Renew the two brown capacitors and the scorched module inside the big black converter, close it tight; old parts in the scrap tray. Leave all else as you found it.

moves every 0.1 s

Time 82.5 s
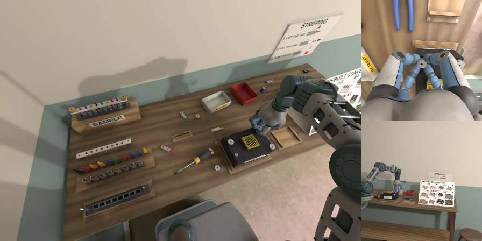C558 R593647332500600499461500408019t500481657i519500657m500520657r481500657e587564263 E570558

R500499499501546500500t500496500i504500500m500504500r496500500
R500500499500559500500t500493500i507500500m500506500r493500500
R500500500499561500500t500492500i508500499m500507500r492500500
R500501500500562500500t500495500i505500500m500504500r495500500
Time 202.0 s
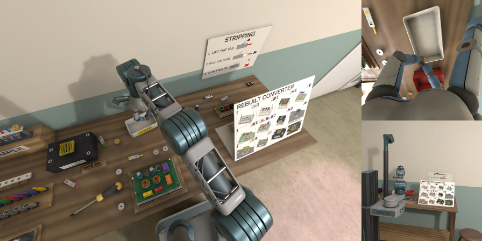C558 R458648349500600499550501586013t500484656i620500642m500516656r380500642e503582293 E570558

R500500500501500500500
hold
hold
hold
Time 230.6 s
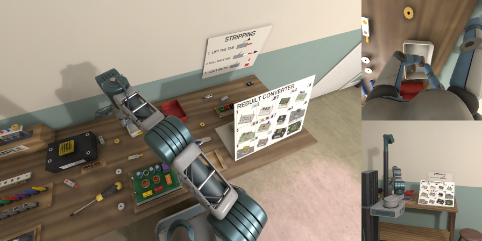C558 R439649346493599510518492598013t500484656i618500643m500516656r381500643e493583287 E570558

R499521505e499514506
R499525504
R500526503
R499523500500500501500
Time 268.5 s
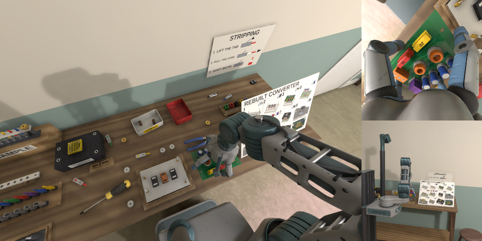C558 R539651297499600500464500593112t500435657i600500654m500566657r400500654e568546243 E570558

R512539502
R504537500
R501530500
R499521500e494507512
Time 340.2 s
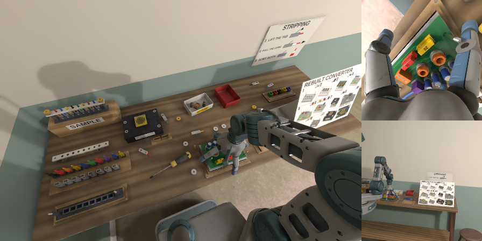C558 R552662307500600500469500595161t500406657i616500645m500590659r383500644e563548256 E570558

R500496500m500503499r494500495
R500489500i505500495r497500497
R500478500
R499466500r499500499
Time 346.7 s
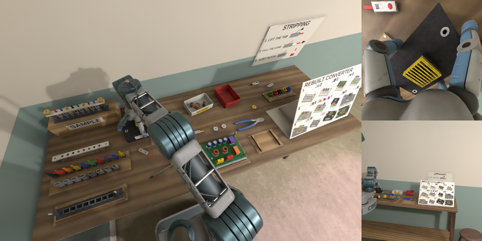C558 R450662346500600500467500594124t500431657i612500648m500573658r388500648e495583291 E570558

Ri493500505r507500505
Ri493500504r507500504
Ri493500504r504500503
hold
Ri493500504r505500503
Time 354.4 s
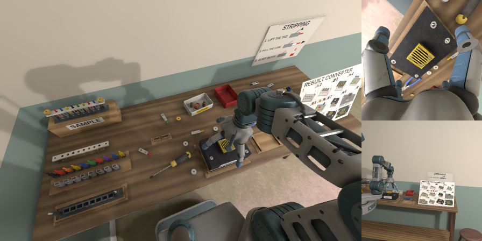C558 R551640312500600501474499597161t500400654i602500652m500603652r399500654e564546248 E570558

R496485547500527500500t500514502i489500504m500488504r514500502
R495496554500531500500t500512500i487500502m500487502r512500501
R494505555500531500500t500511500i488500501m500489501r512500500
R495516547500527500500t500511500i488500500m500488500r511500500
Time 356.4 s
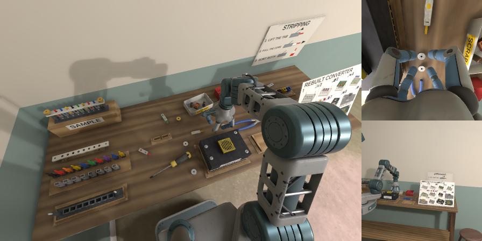C558 R548658343500600500545500589045t500470657i534500657m500534657r469500657e555558281 E570558

Ri496500500m500496500
Rt500503499i495500498m500495498r506500498
Rt500509497i487500495m500487495r514500495
Rt500500501i499500500m500499500r499500500
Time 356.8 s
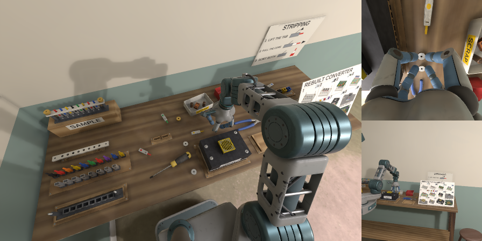C558 R548658343500600500545500589026t500477656i522500655m500523655r479500655e555557281 E570558

hold
Rt500495502
Rr497500501
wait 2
R501504500
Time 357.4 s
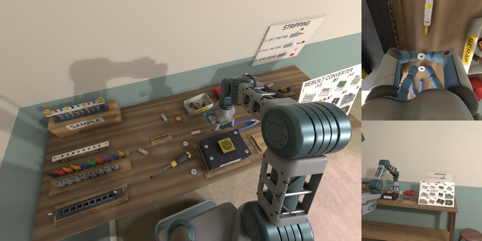C558 R548658343500600500545500589036t500473658i527500657m500527657r473500657e555558281 E570558

R501509500
R501515500
R501518499
R501519499
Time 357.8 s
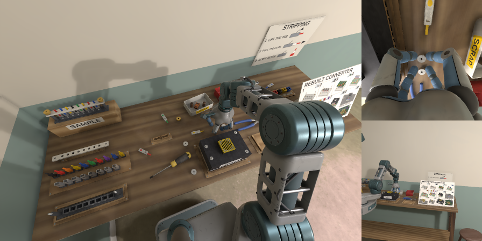C558 R548664343500600500545500589036t500473658i527500657m500527657r473500657e555559283 E570558

R501516499
R501511500
R500506500
R500503500
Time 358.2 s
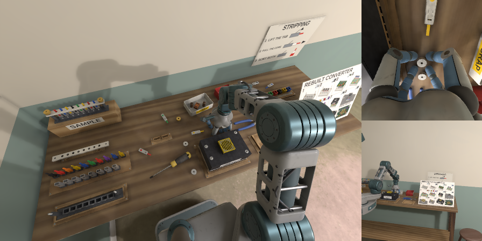C558 R548669343500600500545500589036t500473658i527500657m500527657r473500657e555561285 E570558

hold
hold
Rt500510500i490500500m500490500r511500500
Rt500509496i488500495m500488495r512500495
Rt500518491i474500487m500474487r526500487
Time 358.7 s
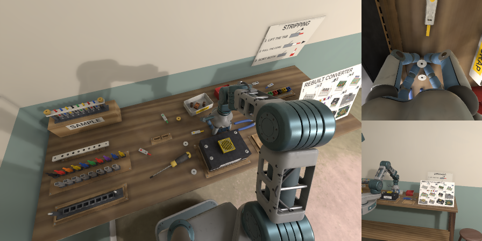C558 R548669343500600500545500589021t500480656i520500656m500520656r481500656e555561285 E570558

Rt500523487i466500478m500466478r534500478
Rt500521489i468500480m500469480r531500480
hold
hold
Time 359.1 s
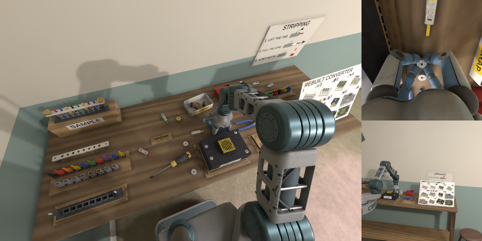C558 R548669343500600500545500589018t500482655i518500655m500518655r482500655e555561285 E570558

hold
R500495500
R500490500
R500480500500498500500
R500470500500495500500
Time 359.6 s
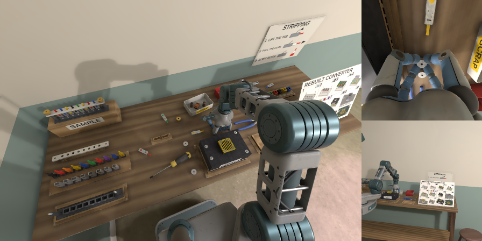C558 R548667343500600500545500589018t500482655i518500655m500518655r482500655e555560284 E570558

R500458499500489500500
R501452498500483500500
R504455495500475500500
R507463490500466500500
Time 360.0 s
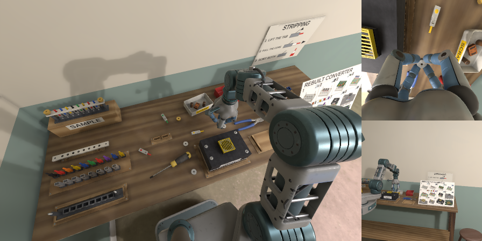C558 R548649343500600501527499596018t500482655i518500655m500518655r482500655e557554276 E570558

R512475484499458499500
R514486480499452499500
R516493477499449500500
R517495476500447500500
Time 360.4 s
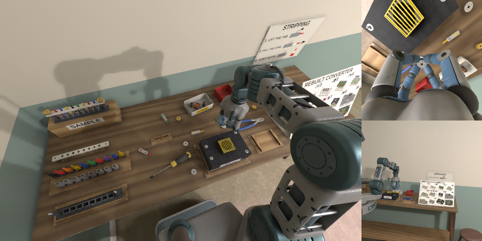C558 R554640334500600500457500590018t500482655i518500655m500518655r482500655e562551266 E570558

R517495475500446500500
R517496475499446500500
R516498475499447500500
R516499475499447500500
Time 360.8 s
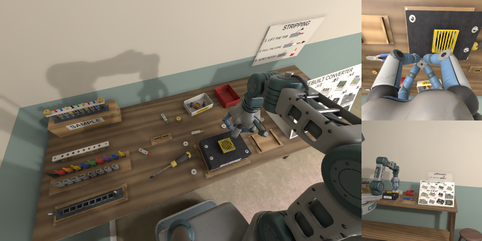C558 R561638324500600500406500535018t500482655i518500655m500518655r482500655e568548256 E570558

R516499475500446500500
R516499475500446500500
R516499475500447500500
R515500475499448500500
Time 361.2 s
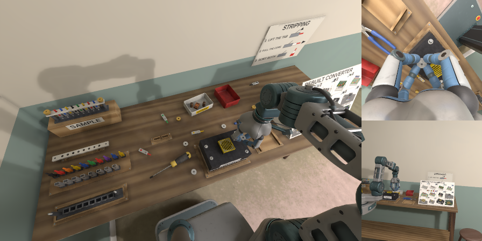C558 R568638314500600500408500460018t500482655i518500655m500518655r482500655e574547247 E570558

R514500477499451500500
R513500480500456500500
R510499485500468500500
R506500490500480500500
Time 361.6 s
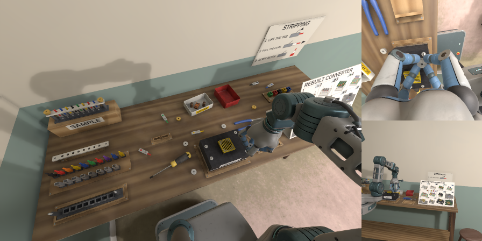C558 R573638306500600500448500414018t500482655i518500655m500518655r482500655e577546239 E570558

R502500496500490500500
Rt500519490i468500479
hold
hold
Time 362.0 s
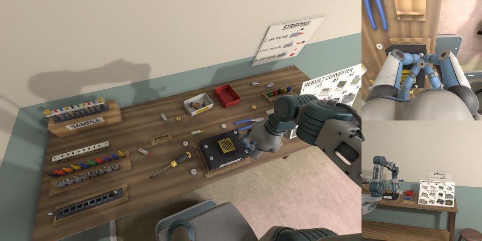C558 R574638304500600500456500410018t500482655i518500655m500518655r482500655e578546238 E570558

hold
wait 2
R500503500
R500507500
R501512500
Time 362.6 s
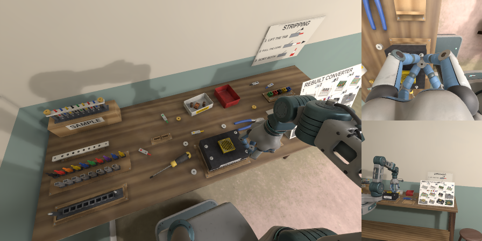C558 R574640305500600500456500410018t500482655i518500655m500518655r482500655e578546238 E570558

R501514500
R500514500
R500512500
R500509500
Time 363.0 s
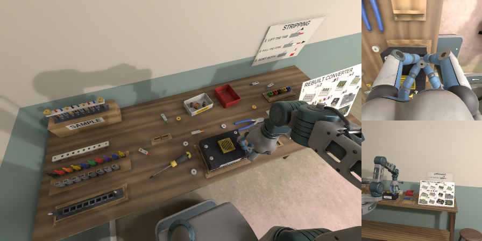C558 R574645305500600500456500410018t500482655i518500655m500518655r482500655e578547241 E570558

R500507499
R500504500
R500503500
hold
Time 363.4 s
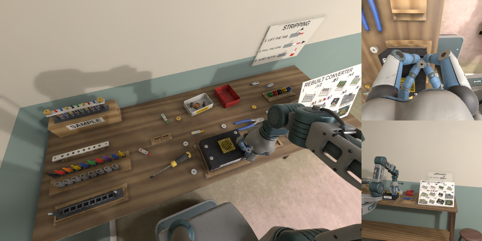C558 R574647305500600500456500410018t500482655i518500655m500518655r482500655e578547242 E570558

hold
hold
R500501500500524500500
R500501500500549500500
R501501500500562500500
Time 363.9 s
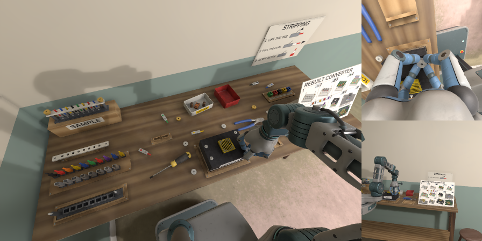C558 R574647305500600500429500429018t500482655i518500655m500518655r482500655e577547242 E570558

R501501500500563500500
R501501500500563500500
R500501500500564500500
R500501500500564500500
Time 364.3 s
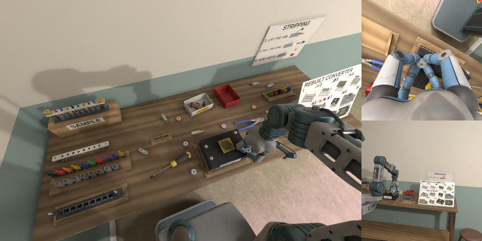C558 R574647305500600501401500511018t500482655i518500655m500518655r482500655e576546242 E570558

R501501500500563500500
R500501500500563501500
R500501500500563501500
R500501499500563500500
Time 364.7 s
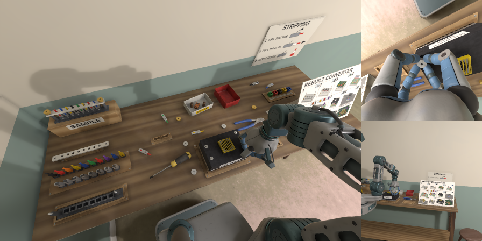C558 R574647305500600501447499585018t500482655i518500655m500518655r482500655e574546242 E570558

R500501499499563500500
R500501499499563500500
R500501499500563500500
R500501499500563500500
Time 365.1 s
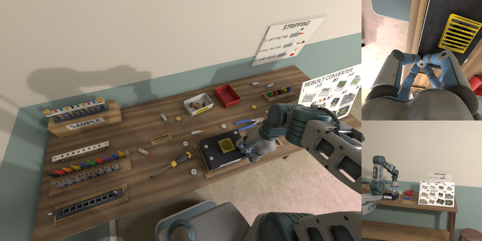C558 R574647304500600500533500594018t500482655i518500655m500518655r482500655e571545242 E570558

R500501499500564500500i468500478
R500501500500563500500
R500501500500563500500
R500501500500563500500
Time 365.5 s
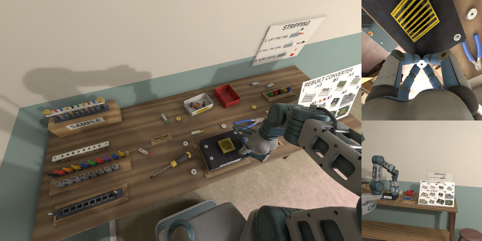C558 R574647305500600500594500533018t500482655i518500655m500518655r482500655e568545243 E570558

R500501500500563500500
R500501500500563500500
R500501500500563500500
R500501500500563500500
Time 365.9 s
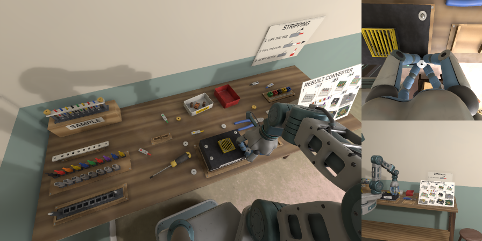C558 R574647305500600500585500447018t500482655i518500655m500518655r482500655e563545244 E570558

R500501500500563500500
R500501500500563500500
R500501500500559500500
R500501500499538500500
